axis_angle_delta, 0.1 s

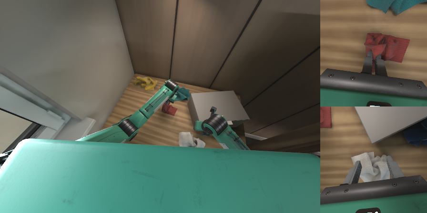R 365 -232 960, 25 -4 -97, -14 -99 0, 60. L 601 -22 879, 6 11 -99, -42 -90 -13, 7. Base. Head 3 58. Camera 123 2 1592, 53 3 -85, 5 -100 0

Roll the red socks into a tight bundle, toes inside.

left position: -0.9 -1.6 -0.1; rotation: 0.92 -0.38 -0.15 3.4; gripper: 0.4
base: 0.0 0.0 0.0
head: -0.1 0.0
